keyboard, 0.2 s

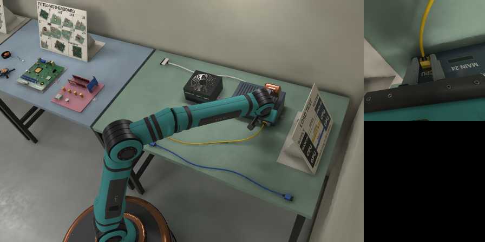R 196 1178 888, 15 95 27, -87 0 49, 25. Base. Camera 1227, -12 78 62, 99 15 0

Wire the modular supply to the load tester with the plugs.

> r4 s1
